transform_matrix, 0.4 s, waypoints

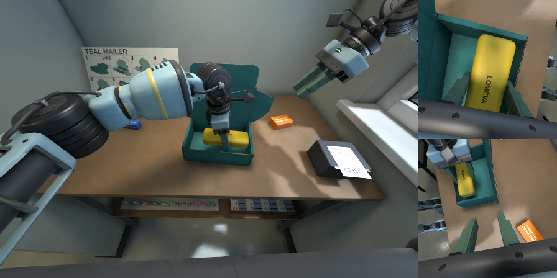R 575 -284 245, 8 54 -84, 99 -16 -1, 36. L 534 -78 92, -5 -24 -97, -99 16 1, 58. Base. Head -2 49. Camera 210 -3 455, 66 -3 -75, -4 -100 0
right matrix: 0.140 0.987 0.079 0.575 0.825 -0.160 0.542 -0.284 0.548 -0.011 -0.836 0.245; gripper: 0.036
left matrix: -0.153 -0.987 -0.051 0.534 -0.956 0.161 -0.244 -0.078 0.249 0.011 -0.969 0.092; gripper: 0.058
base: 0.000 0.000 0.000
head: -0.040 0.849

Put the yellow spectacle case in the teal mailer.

right matrix: 0.140 0.987 0.079 0.575 0.825 -0.160 0.542 -0.284 0.548 -0.010 -0.836 0.245
left matrix: -0.153 -0.987 -0.049 0.534 -0.956 0.161 -0.245 -0.077 0.250 0.009 -0.968 0.041; gripper: 0.054
head: -0.038 0.849
